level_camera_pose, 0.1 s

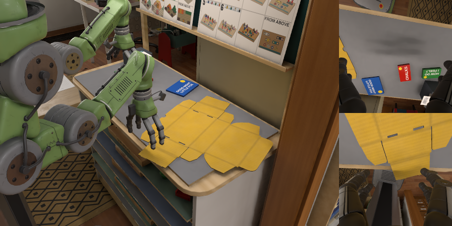R -97 644 816, 0 100 -6, 66 -4 -75, 112, tips 18 -64 147, 18 63 147, -18 64 146, -18 -64 147. L -198 563 1183, 0 100 0, -69 0 72, 126, tips 18 101 127, 18 -102 129, -18 -102 129, -18 102 129. Base. Camera 718, -1 56 83, 100 2 0
R476661454500600494566496425112t500500500i500500500m500500500r500500500 L450641546500600500431500572126t500500500i500500500m500500500r500500500 B500500500

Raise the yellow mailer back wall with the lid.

R478663452497600493570497429111t500500499
